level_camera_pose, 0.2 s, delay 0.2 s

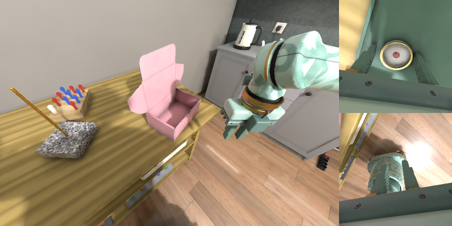R 188 287 187, -1 100 0, 100 1 1, 26. L -790 407 34, -1 100 1, 59 0 81, 72. Base. Head 0 46. Camera 427, 0 72 69, 100 0 0
R547572297499600500600501501026 L303602258499600501559500581072 B500500500 E500500

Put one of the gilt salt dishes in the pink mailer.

L303602259500600501559500581064
